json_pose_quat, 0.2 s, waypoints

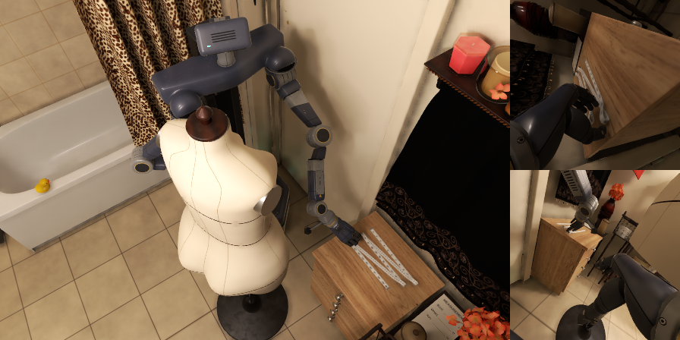R 281 -98 664, 30 27 -92, 92 17 35, 96, tips 15 -12 123, 21 106 124, 4 106 125, -13 107 122, -28 104 102. L 644 183 602, 3 54 -84, -100 0 -3, 42, tips 15 -18 124, 21 -75 125, 4 -75 125, -12 -76 122, -28 -78 109. Camera 1102 -469 2209, -51 26 -82, 53 85 -7
{"right": {"position": [0.281, -0.098, 0.664], "rotation": [0.035, 0.611, 0.765, 0.201], "gripper": 0.096, "thumb": [0.015, -0.012, 0.123], "index": [0.021, 0.106, 0.124], "middle": [0.004, 0.106, 0.125], "ring": [-0.013, 0.107, 0.122], "little": [-0.028, 0.104, 0.102]}, "left": {"position": [0.644, 0.183, 0.602], "rotation": [0.209, -0.682, 0.676, 0.185], "gripper": 0.042, "thumb": [0.015, -0.018, 0.124], "index": [0.021, -0.075, 0.125], "middle": [0.004, -0.075, 0.125], "ring": [-0.012, -0.076, 0.122], "little": [-0.028, -0.078, 0.109]}}

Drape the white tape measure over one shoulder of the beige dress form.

{"left": {"position": [0.645, 0.184, 0.587], "rotation": [0.210, -0.680, 0.679, 0.181], "gripper": 0.035, "thumb": [0.015, -0.021, 0.124], "index": [0.021, -0.070, 0.125], "middle": [0.004, -0.070, 0.125], "ring": [-0.012, -0.071, 0.122], "little": [-0.028, -0.073, 0.109]}}
